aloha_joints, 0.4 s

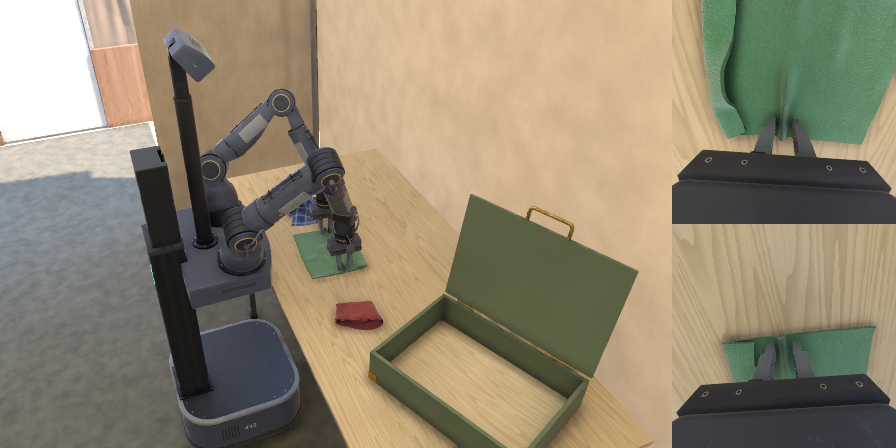R joints 4 45 5 114 -51 31 -39, 410 -183 15, 0 0 -100, -100 8 0, 24. L joints -17 56 4 103 -42 35 -38, 427 38 15, 0 0 -100, -100 8 0, 24. Torso joints 517. Base. Camera -234 -1687 1387, 31 75 -59, 93 -38 0
[-0.298, 0.977, 0.075, 1.804, -0.724, 0.611, -0.656, 0.22, 0.070, 0.788, 0.089, 1.993, -0.894, 0.541, -0.682, 0.22, 0.517, 0.000, 0.000, 0.000]

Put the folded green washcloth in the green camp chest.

[-0.296, 0.979, 0.074, 1.801, -0.723, 0.611, -0.654, 0.06, 0.071, 0.791, 0.089, 1.991, -0.894, 0.541, -0.683, 0.13, 0.516, 0.000, 0.000, 0.000]
